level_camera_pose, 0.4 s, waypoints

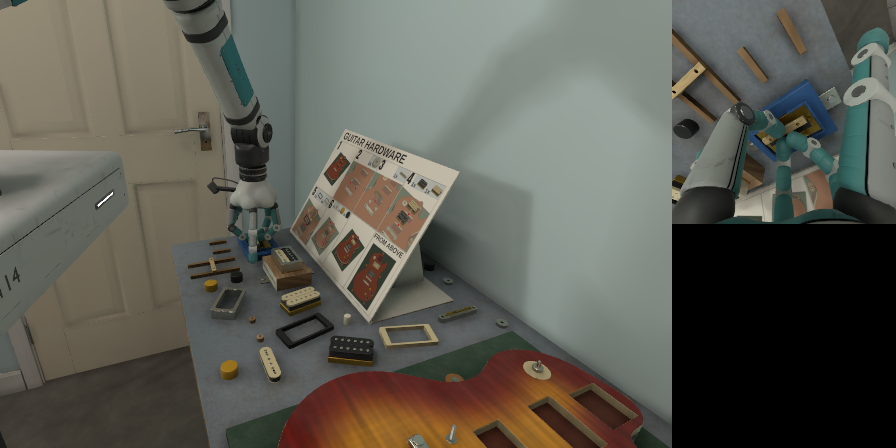R -172 399 830, 0 100 0, 90 0 43, 6, tips 0 -12 133, 107 -35 135, 6 9 133, -7 9 133, -101 -33 138. Camera 428, 2 39 92, 100 -4 0
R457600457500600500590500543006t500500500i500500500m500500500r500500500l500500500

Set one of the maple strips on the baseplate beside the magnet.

R457600457500600500590500543000t500503498m497497499r501499500l499500500
